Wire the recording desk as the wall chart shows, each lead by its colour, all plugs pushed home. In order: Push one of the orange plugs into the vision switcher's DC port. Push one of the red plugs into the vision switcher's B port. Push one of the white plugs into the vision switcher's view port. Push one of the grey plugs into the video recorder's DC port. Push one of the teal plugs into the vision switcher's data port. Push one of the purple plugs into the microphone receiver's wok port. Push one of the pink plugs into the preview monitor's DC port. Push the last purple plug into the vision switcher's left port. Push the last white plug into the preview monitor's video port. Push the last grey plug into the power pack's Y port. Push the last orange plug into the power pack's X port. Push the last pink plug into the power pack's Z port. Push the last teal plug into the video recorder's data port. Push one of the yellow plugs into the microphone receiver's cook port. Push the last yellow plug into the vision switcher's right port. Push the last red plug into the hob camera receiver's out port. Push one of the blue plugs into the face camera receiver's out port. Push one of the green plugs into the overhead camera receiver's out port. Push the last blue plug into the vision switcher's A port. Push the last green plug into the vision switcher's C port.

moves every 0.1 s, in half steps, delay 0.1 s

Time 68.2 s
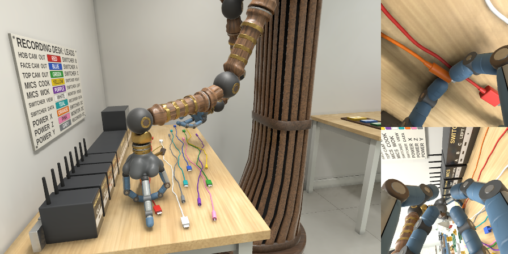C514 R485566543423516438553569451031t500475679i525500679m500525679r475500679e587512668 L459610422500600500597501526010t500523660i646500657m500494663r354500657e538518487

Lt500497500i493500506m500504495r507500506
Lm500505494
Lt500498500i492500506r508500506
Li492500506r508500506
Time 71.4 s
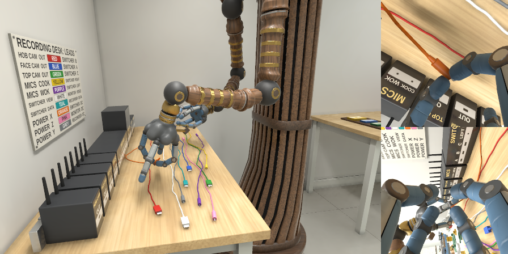C514 R485566543423516438553569451031t500475679i525500679m500525679r475500679e587512668 L462585452460591510590541484006t500523663i616500677m500497663r385500677e586528487

L511478562512526526500
L509480560512526526500
L509480560514528526500
L509480562517528525500
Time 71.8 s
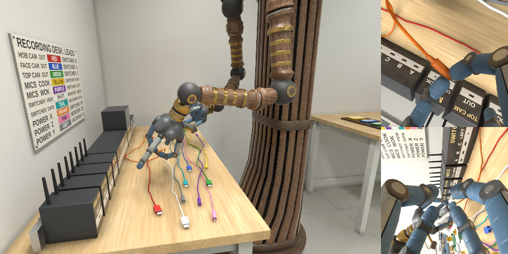C514 R485566543423516438553569451031t500475679i525500679m500525679r475500679e587512668 L463580466447581526576559472006t500523663i616500677m500497663r385500677e599526484

L509482560517526525500e533494485
L509484560517526523500
L509484560519526523500
L509486562521526521500
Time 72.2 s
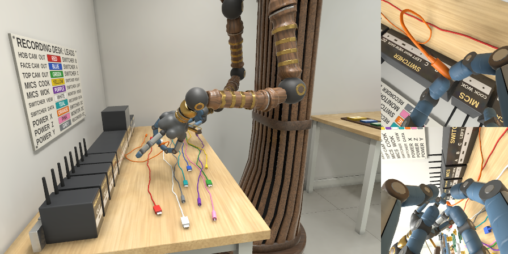C514 R485566543423516438553569451031t500475679i525500679m500525679r475500679e587512668 L464576478442569543561572466006t500523663i616500677m500497663r385500677e603526482

L509488562521526519500
L507488562521526519500
L507488562521526519500
L507490562524526518500
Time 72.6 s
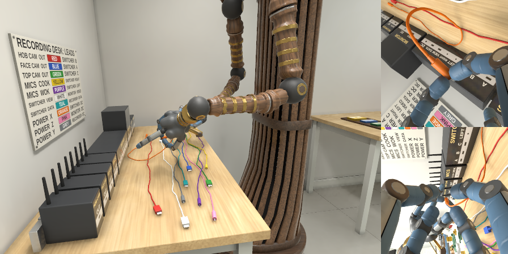C514 R485566543423516438553569451031t500475679i525500679m500525679r475500679e587512668 L465573492443553563543585468006t500523663i616500677m500497663r385500677e603526482

L507492562524526514500
L507492562524526514500
L507492562525526512500
L507494564525526512500
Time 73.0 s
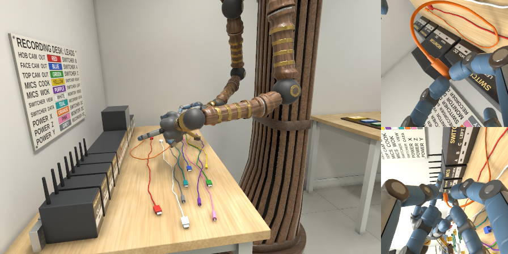C514 R485566543423516438553569451031t500475679i525500679m500525679r475500679e587512668 L467571506452534581527594477006t500523663i616500677m500497663r385500677e597527484

L507496564525526510500
L505496563527526508500
L505498563527526506500
L504500565527526506500
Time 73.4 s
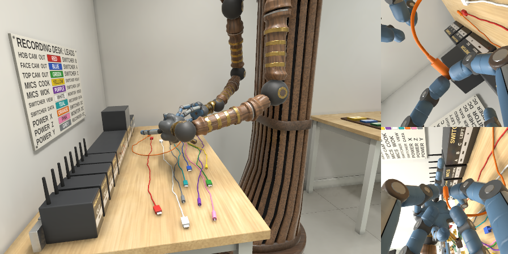C514 R485566543423516438553569451031t500475679i525500679m500525679r475500679e587512668 L468569521466513593516598492006t500523663i616500677m500497663r385500677e586528487

L505500559524524504500
L505498545516518502500
L504498527510512501500
L504500511
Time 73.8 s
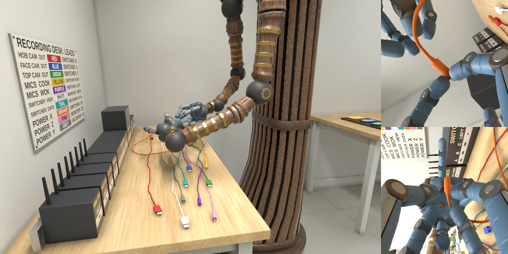C514 R485566543423516438553569451031t500475679i525500679m500525679r475500679e587512668 L470569534483494598512599508006t500523663i616500677m500497663r385500677e571527493

hold
hold
hold
hold
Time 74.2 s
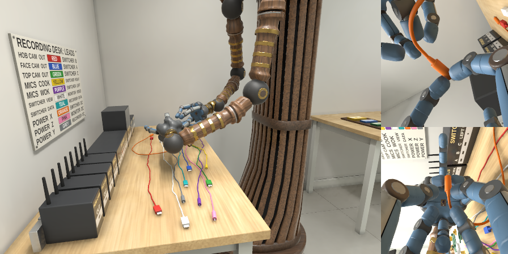C514 R486566543423516438553569451031t500475679i525500679m500525679r475500679e587512669 L470569535485493599512599509006t500523663i616500677m500497663r385500677e570527493

hold
hold
hold
hold
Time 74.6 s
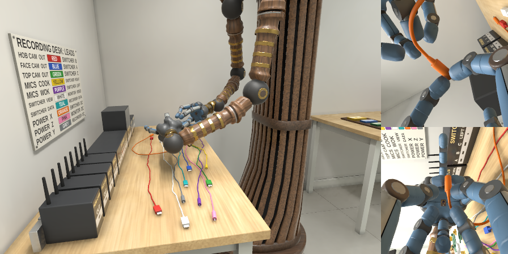C514 R485566543423516438553569451031t500475679i525500679m500525679r475500679e587512668 L470569535485493599513599509006t500523663i616500677m500497663r385500677e570527493

hold
hold
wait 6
Lt500494496m500510492
hold
